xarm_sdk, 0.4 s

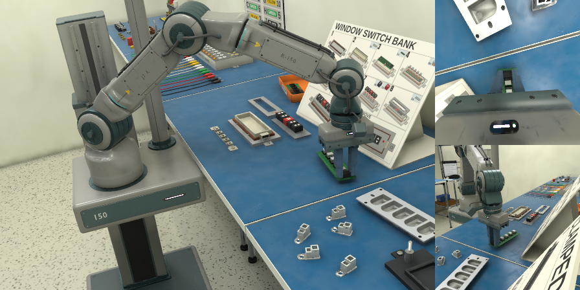R 414 507 30, 0 -1 -100, -13 -99 1, 19. Base. Camera 1250 28 601, -87 20 -45, 28 95 -12
arm.set_servo_cartesian([414.4, 506.9, 30.4, 179.7, 0.1, -7.2])
arm.set_gripper_position(145)
base.move(0.0, 0.0, 0.0)

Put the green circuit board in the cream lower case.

arm.set_servo_cartesian([360.6, 492.2, 67.2, 179.9, 0.4, -5.4])
arm.set_gripper_position(76)
base.move(-0.1, 0.0, 0.0)
